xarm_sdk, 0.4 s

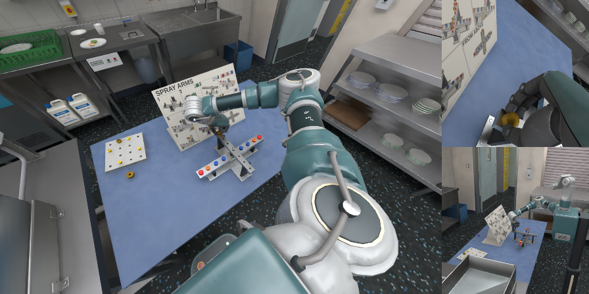R 508 -306 114, 1 0 -100, -5 -100 0, 14, tips 16 33 124, 24 61 125, 6 62 125, -10 42 56, -22 41 51. Base. Head -35 54. Camera 114 -46 651, 48 -33 -82, -57 -82 0
arm.set_servo_cartesian([507.9, -305.8, 114.5, -179.8, -0.4, -2.8])
arm.set_gripper_position(127)
arm.move_thumb(15.6, 32.6, 123.9)
arm.move_index(23.8, 61.5, 124.9)
arm.move_middle(6.3, 62.5, 125.4)
arm.move_ring(-9.9, 42.3, 56.0)
arm.move_little(-21.8, 41.5, 51.0)
base.move(0.0, 0.0, 0.0)
head.move(-34.8, 54.4)

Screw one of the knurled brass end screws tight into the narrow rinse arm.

arm.set_servo_cartesian([507.0, -305.7, 114.0, -180.2, 0.3, -54.8])
arm.set_gripper_position(3)
arm.move_thumb(17.7, 61.3, 112.1)
arm.move_index(21.0, 47.7, 120.0)
arm.move_middle(5.5, 46.3, 118.3)
arm.move_ring(-10.7, 43.7, 55.4)
arm.move_little(-21.2, 40.7, 51.9)
base.move(-0.1, 0.1, 0.0)
